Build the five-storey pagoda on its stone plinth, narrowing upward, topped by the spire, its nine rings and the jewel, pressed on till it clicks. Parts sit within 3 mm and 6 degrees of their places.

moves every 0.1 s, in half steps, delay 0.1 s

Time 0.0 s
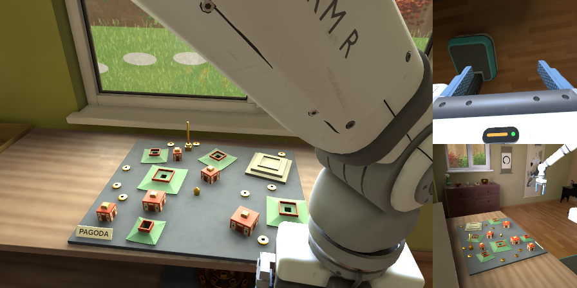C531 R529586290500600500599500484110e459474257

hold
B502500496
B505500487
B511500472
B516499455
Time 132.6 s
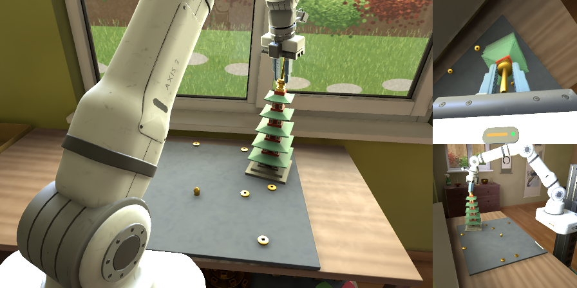C531 R550570454516597517573499432024e496492364

hold
R500500500500500500513
hold
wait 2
R500496500
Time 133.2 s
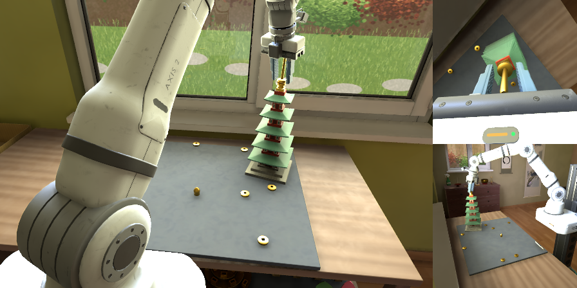C531 R550570454516597517573499432037e496493364

R500482500
R501462499
R500432497
R499410499
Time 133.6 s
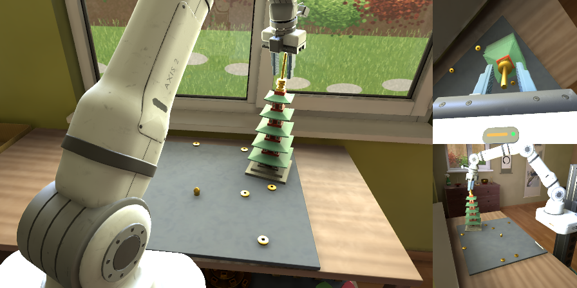C531 R550565454516597517573499432037e496492364

R497410500
R494428500
R476464494499498501500
R450494488
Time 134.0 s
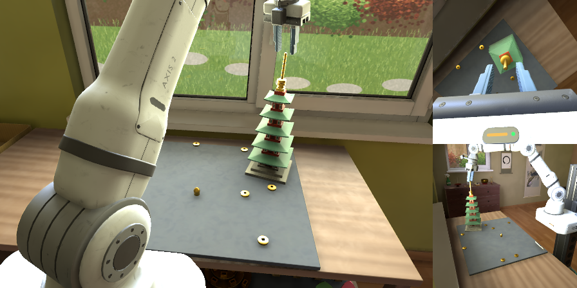C531 R548548454516597516573500432037e494490362

R423524482497496503500
R406542479497496503500
R401556478497494503500
R402560477496494504500
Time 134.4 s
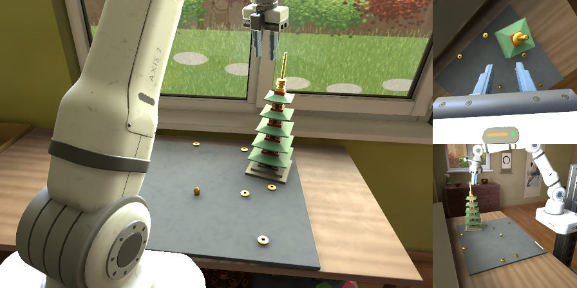C531 R530556450514598515576499434037e485483356

R405562477496496504500
R406562479496496504500
R406564479496496504500
R406564479496494504500
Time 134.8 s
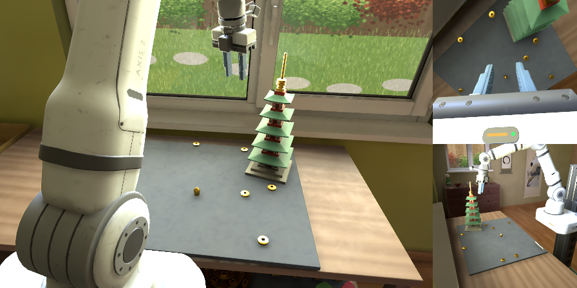C531 R512567446512598513577499437037e480481353

R406566479496494504500
R406566479497494503500
R409566479497496503500
R411568480496496504500
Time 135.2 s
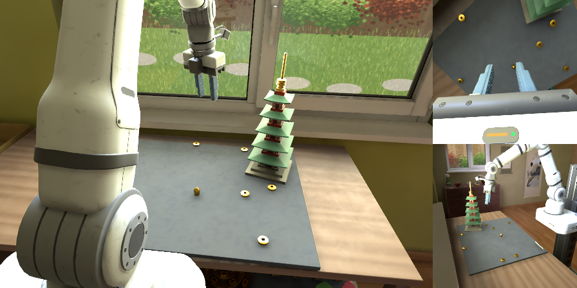C531 R492581441510599511580499440037e473480353

R411570480496494504500
R411570480496494504500
R409568479496496504500
R411570480496496504500
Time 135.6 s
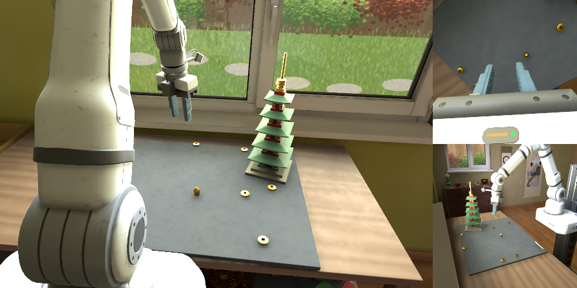C531 R471598436507600507582498443037e466482358

R412572479496494504500
R412572479
R412572479497496503500
R413572480496494504500
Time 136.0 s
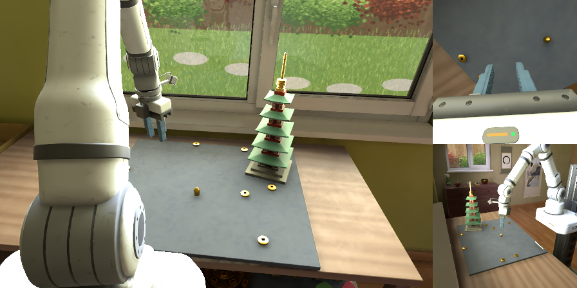C531 R455611432505600505584498445037e460485363

R415574482497494505500
R416576481497496505500
R419578481497496503500
R422578484497494503500
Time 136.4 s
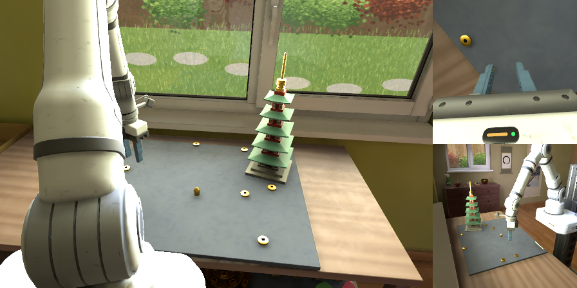C531 R435630427503600502586499449037e448495373

R431574486497494503500
R448566487497496503500
R471550491498498504500
R486532496
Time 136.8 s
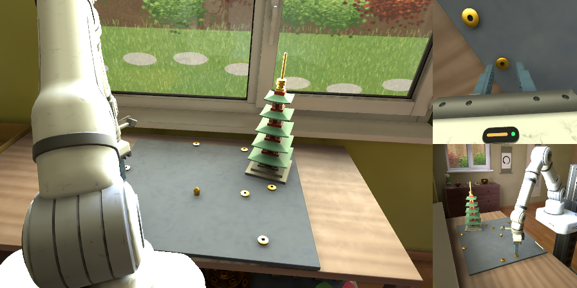C531 R424644425501600500587499452037e439504380

R496514498
hold
R500500500
hold
R500502500
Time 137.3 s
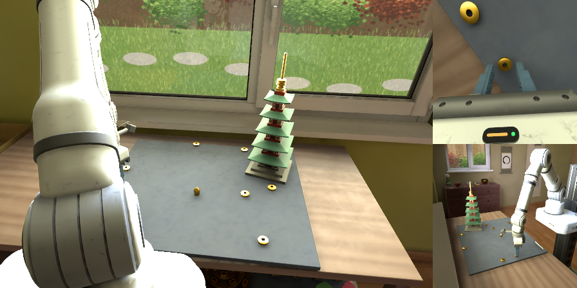C531 R423646425500600500588500452037e439505381

R500510500
R500520500
R500524500
R500520500
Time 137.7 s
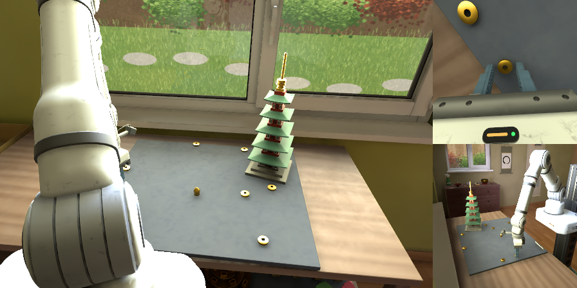C531 R423648425500600500588500452037e439507382

hold
hold
R501500499
R501500499500500500485
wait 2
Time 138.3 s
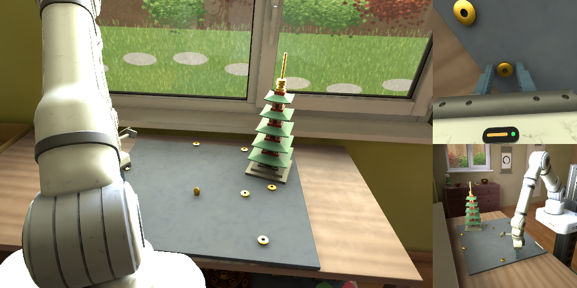C531 R423650425500600500588500452037e438508383

hold
hold
R500500500500500500495
R500500500500500500495
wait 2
R500484500
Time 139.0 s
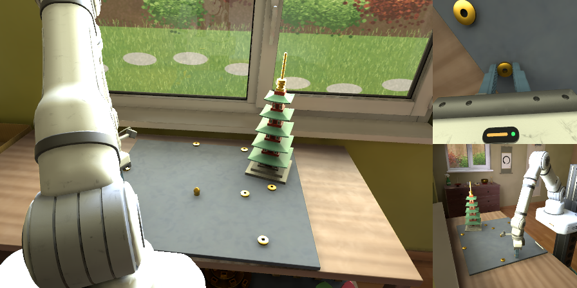C531 R423650425500600500588500452025e438508383

R506466500
R524442506
R546424510
R561416515
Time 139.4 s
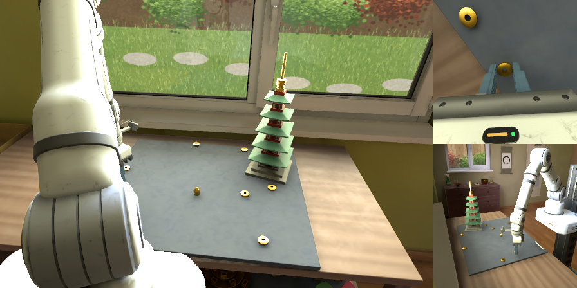C531 R428640426500600500588500452025e443501378

R569416514
R573420516499500499500
R576422516
R577422518
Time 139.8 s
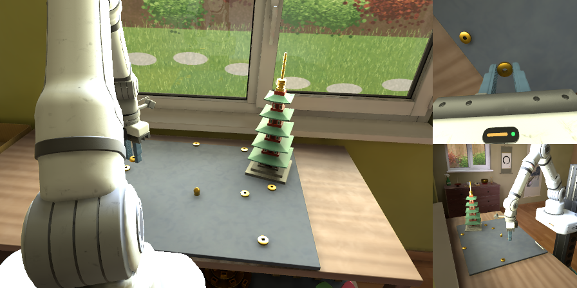C531 R443622429500600500588500452025e454491370

R577422518
R577424518
R577426518
R580426518
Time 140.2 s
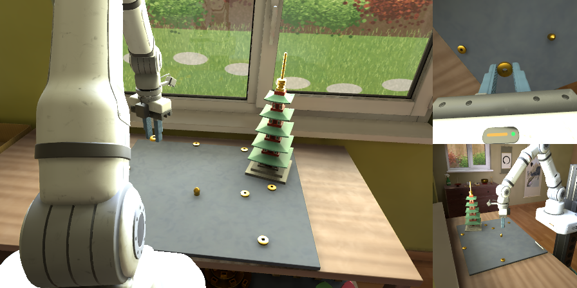C531 R459606433500600500588500452025e462485363

R580426518
R581428516
R580428518
R581428519
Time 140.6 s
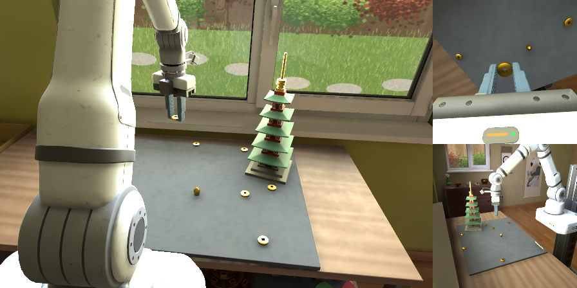C531 R476591437500600500587500452025e469482358

R582428518
R582430518
R584432519
R584432519
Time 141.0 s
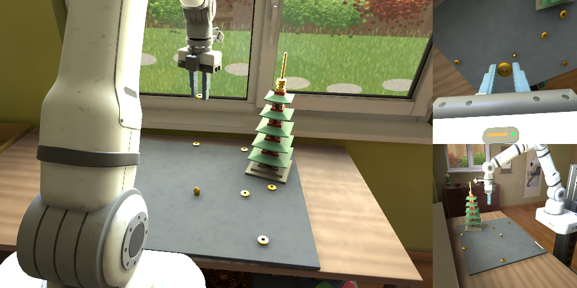C531 R491578441500600500588500452025e474482356

R585434518
R585434518
R587434520
R587436520
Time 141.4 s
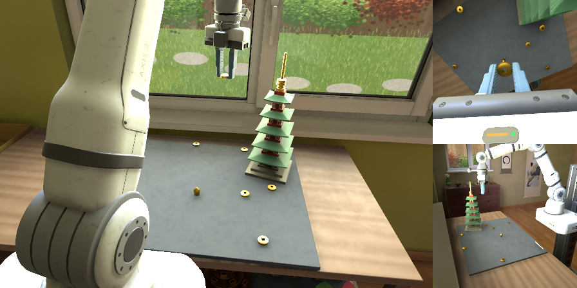C531 R512562445500600500587500452025e482484358

R587438520
R589440520
R591444521
R594450521
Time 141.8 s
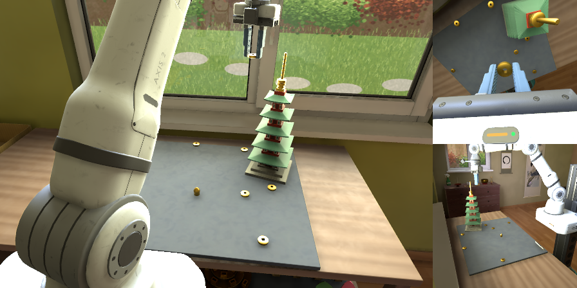C531 R528551449500600500587500452025e489489363

R594460521
R582482518
R564504515
R536518508
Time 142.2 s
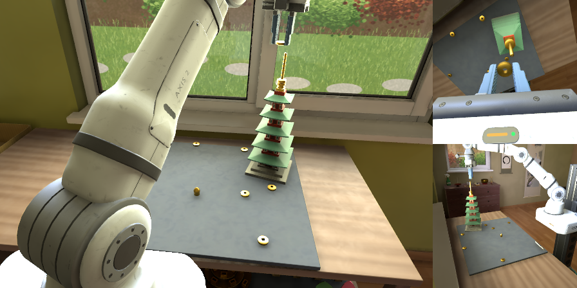C531 R547545453500600500587500451025e502504374

R514522504
R503514500
hold
hold
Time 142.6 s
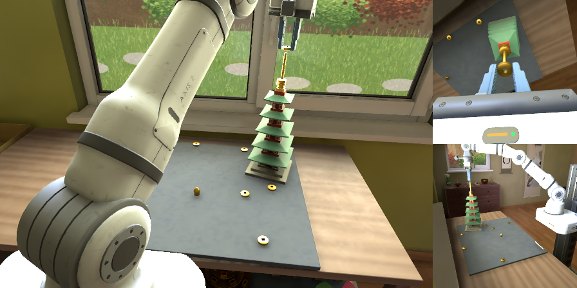C531 R549548454500600500587500451025e504505374

hold
R499502499
R499506499
R500508500
R500510500
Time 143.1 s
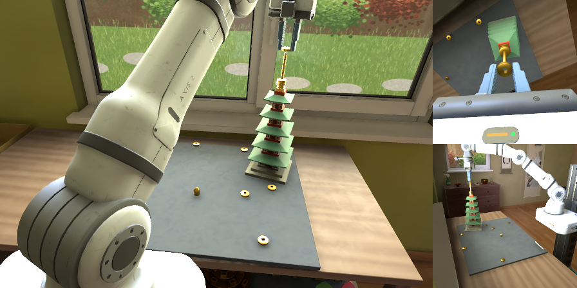C531 R549549454500600500587500451025e503505374

R500512500
R500518500
R500538500
R500560500
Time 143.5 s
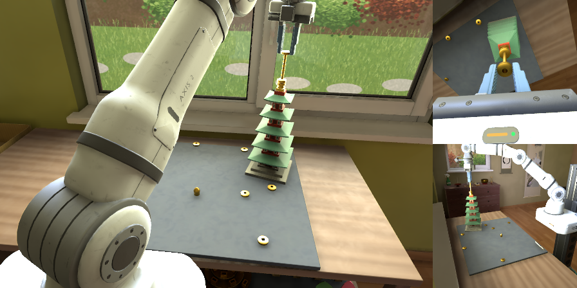C531 R549551454500600500587500451025e503504374

R500568500
R500566500
R499550499
R499532499
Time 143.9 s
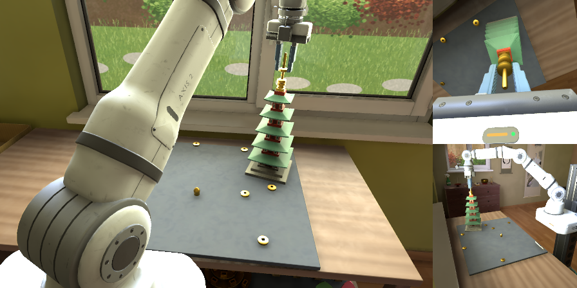C531 R549566454500600500587500451025e503503373

hold
R500502500
hold
hold
R500500500500500500511
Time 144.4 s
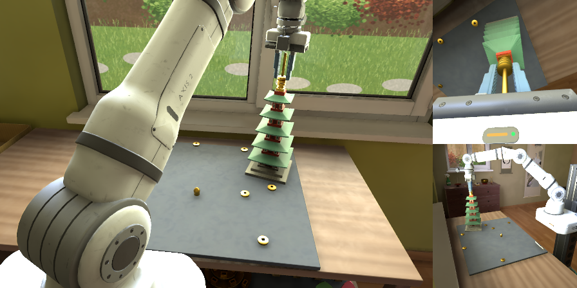C531 R549569454500600500587500451025e503503373

hold
hold
hold
R501496499
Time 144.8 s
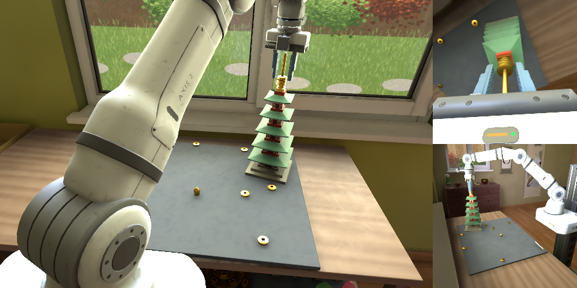C531 R549569454500600500587500451036e503503373

R501484499
R500464500
R499436499
R499414499
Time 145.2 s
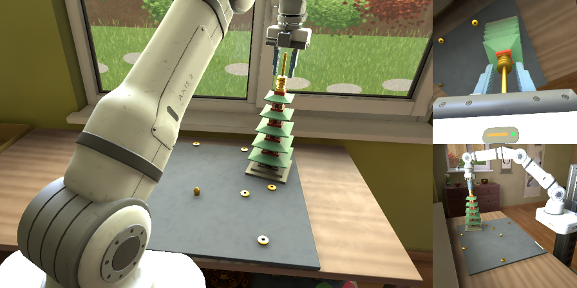C531 R549564454500600500587500451036e503503373

R499414499
R497434497
R491472487
R481506472
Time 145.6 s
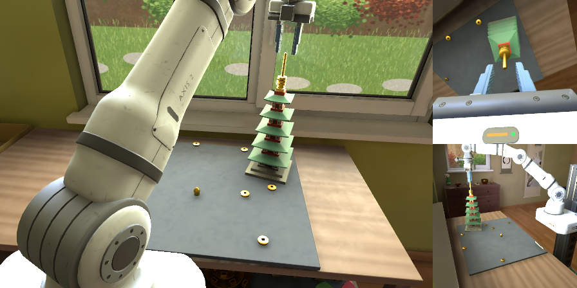C531 R549548454500600500587500451036e502503373

R470542457
R465570448
R465590448
R465594451
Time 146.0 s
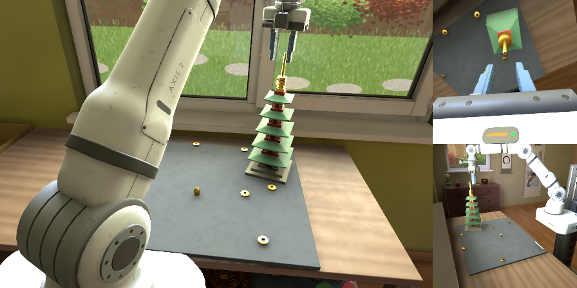C531 R543559445500600500587500451036e496491362

R467596454
R469596456
R470598457
R471600459
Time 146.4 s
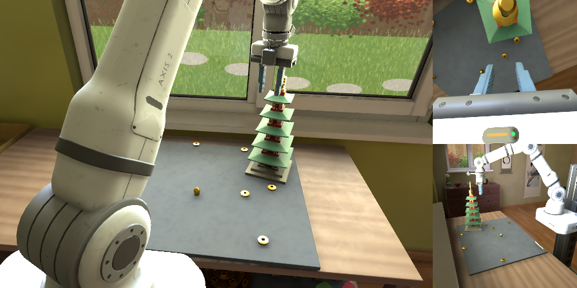C531 R536579435500600500587500452036e493487358

R473600460
R475602463
R475602466
R478604469
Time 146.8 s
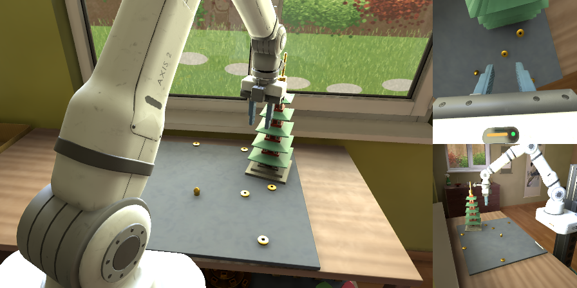C531 R531598428500600500587500452036e493488359

R479606470
R482606473
R483606478
R487606482
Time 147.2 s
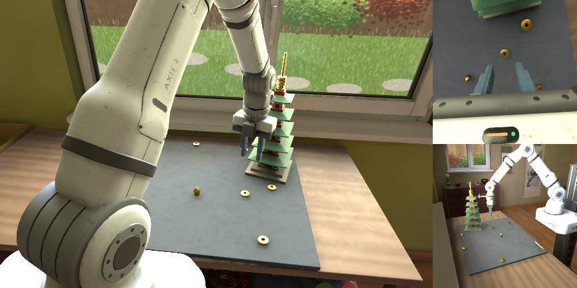C531 R526623421500600500588500452036e497495367

R492596488
R495580491
R499556496
R499534499
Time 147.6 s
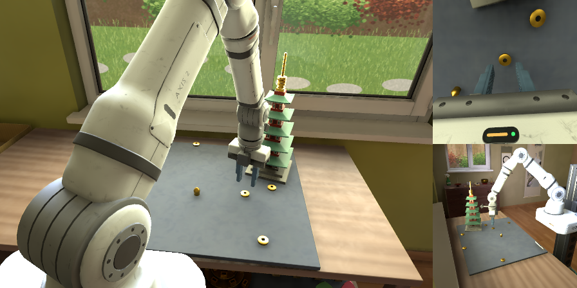C531 R525642418500600500588500452036e501504375

R500516500
R500504500
hold
hold
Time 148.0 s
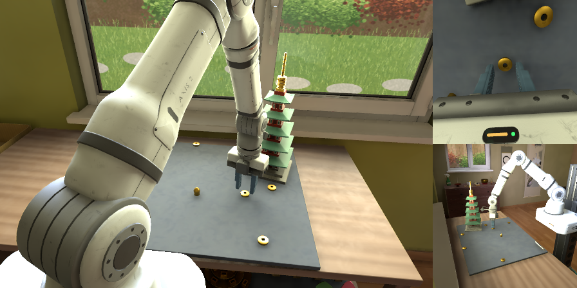C531 R525645418500600500588500452036e502506376

hold
R500510500
R500522500
R500526500
R500518500
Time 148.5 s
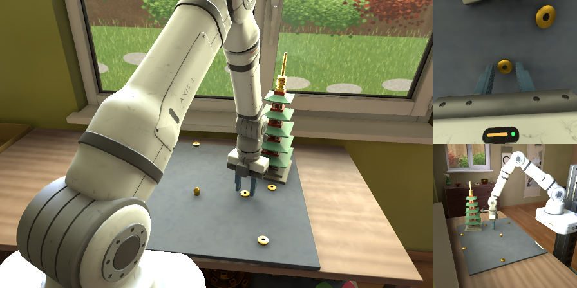C531 R525648418500600500588500452036e503507377

R500510500
hold
hold
R499498499500500500485
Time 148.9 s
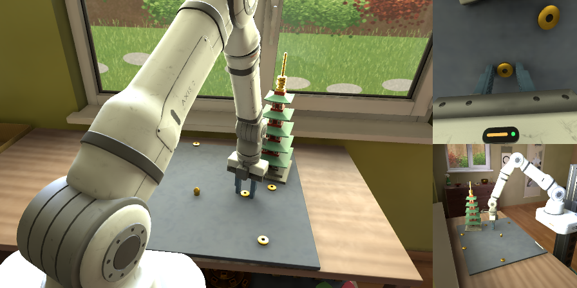C531 R525650418500600500588500452036e503509378

hold
hold
hold
hold
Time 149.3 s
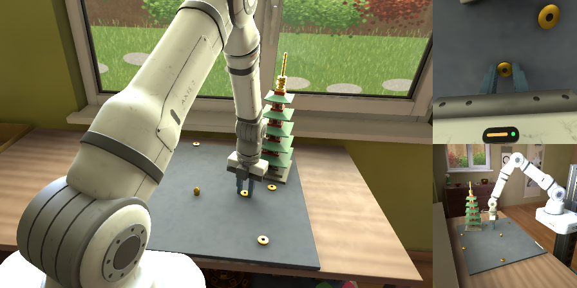C531 R525650418500600500588500452024e503509378

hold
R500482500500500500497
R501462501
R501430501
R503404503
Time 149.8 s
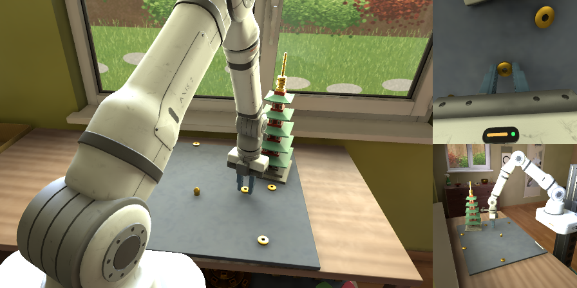C531 R525645418500600500588500452024e502507376

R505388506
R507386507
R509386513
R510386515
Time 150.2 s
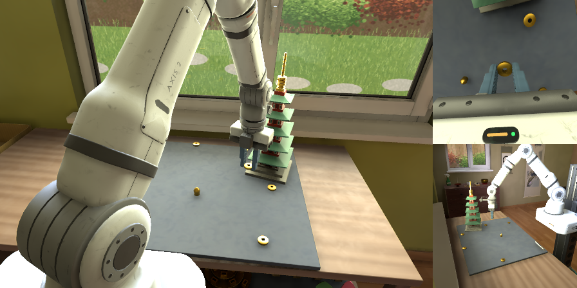C531 R526619420500600500588500452024e495492364

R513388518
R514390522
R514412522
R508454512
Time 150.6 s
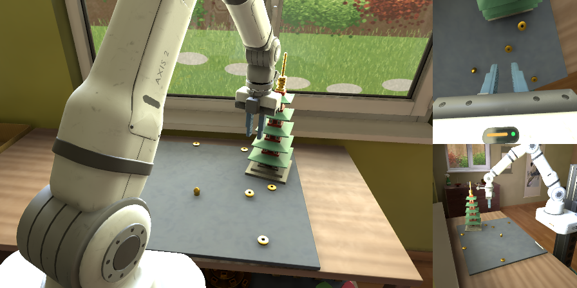C531 R529597425500600500588500452021e492485356

hold
hold
R499514496500500500517
R499534490
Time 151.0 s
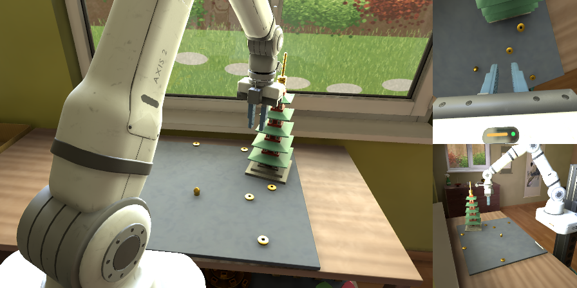C531 R529595425500600500587500452021e491485356

R498566483500502500500
R497592479
R497608476500502500500
R497610476500502500500
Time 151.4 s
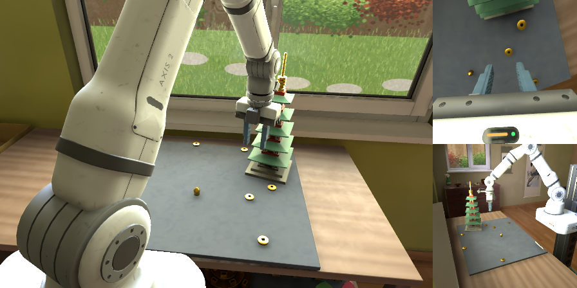C531 R529611421500600500587500451038e494488359

R497610476
R496608477500502500500
R496600480500504500500
R497584484
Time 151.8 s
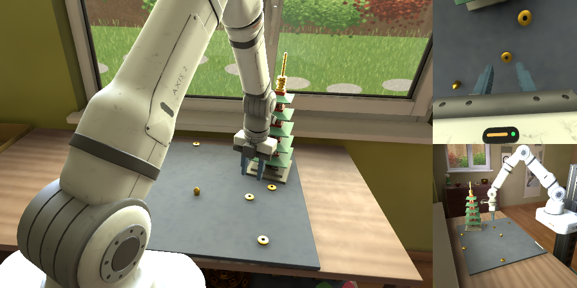C531 R528634416500600499586500449038e500497368

R499558490
R500536494
R500516497
hold
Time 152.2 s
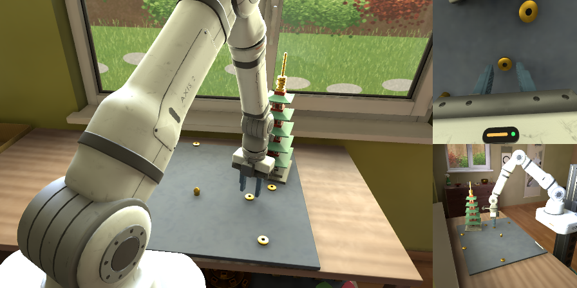C531 R528645414500600499586500449038e504505374

hold
hold
R500510500
R499522501
R499526501
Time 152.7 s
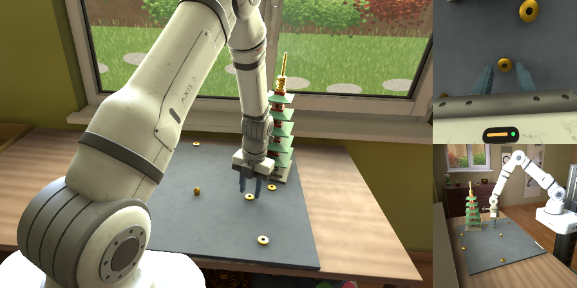C531 R528648414500600499586500449038e505507375

R500520500
hold
hold
R500500500
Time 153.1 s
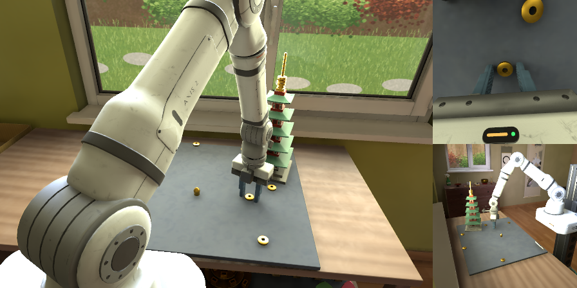C531 R528650414500600499586500449038e506509376

R500500500500500500484
hold
hold
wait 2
R500500500500500500497
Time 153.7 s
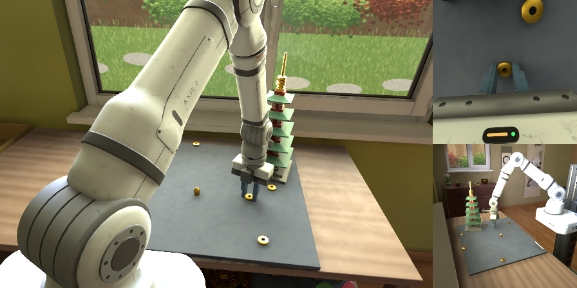C531 R528650414500600499586500449024e506509376

R500500500500500500497
R500500500500500500497
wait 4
R500482500
R500460500
R501428501
R503404503
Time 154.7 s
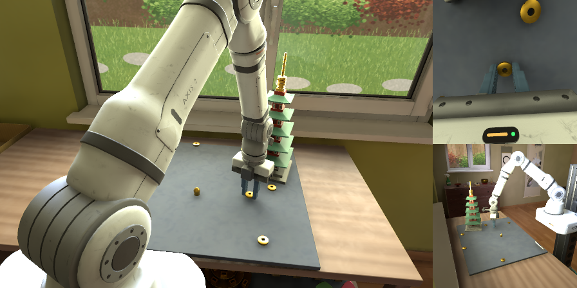C531 R528645414500600499586500449024e503503373

R504388507
R505384509
R508386515
R510386518
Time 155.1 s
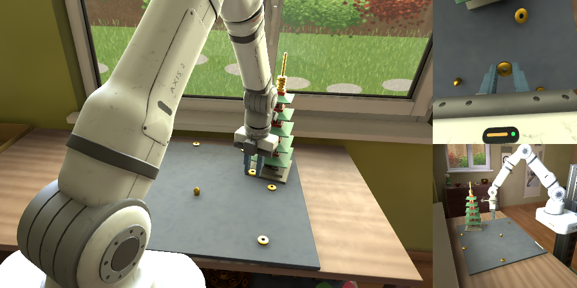C531 R529622416500600500586500449024e497491362

R511386522
R513388523
R515390529
R518392532
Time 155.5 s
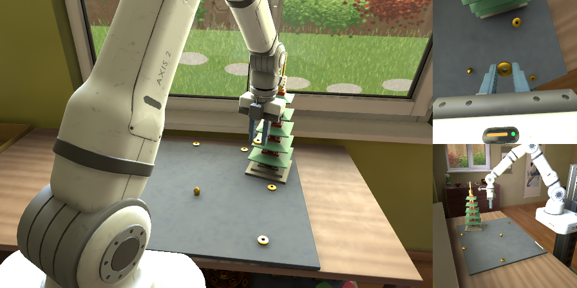C531 R531598421500600499586500449024e492485354

R522394537
R523394541
R526396544
R527400548
